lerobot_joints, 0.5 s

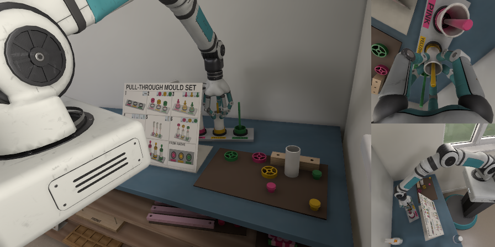R joints -16 63 69 0 48 22, 698 181 102, 0 0 -100, 100 -10 0, 33, tips 0 -25 146, 24 -8 146, 15 20 145, -14 20 146, -24 -8 146. Torso joints 684. Base. Camera -2 -375 495, 61 67 -42, 68 -72 -13
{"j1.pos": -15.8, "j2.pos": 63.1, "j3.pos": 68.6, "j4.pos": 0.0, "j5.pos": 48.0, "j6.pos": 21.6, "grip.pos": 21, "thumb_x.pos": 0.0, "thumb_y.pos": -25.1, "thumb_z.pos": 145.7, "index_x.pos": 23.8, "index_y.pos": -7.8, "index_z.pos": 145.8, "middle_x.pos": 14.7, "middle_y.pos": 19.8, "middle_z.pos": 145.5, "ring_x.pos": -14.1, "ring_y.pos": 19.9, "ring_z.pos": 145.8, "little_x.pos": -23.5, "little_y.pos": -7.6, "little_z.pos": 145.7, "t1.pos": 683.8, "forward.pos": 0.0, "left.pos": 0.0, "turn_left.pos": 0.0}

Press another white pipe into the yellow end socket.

{"j1.pos": -15.9, "j2.pos": 65.6, "j3.pos": 67.5, "j4.pos": -0.1, "j5.pos": 46.7, "j6.pos": 21.6, "grip.pos": 11, "thumb_x.pos": 0.0, "thumb_y.pos": -13.8, "thumb_z.pos": 140.2, "index_x.pos": 6.9, "index_y.pos": -3.5, "index_z.pos": 136.8, "middle_x.pos": 5.4, "middle_y.pos": 6.1, "middle_z.pos": 137.5, "ring_x.pos": -4.2, "ring_y.pos": 6.4, "ring_z.pos": 137.3, "little_x.pos": -8.4, "little_y.pos": -2.6, "little_z.pos": 137.4, "t1.pos": 683.3, "forward.pos": 0.0, "left.pos": 0.0, "turn_left.pos": 0.0}
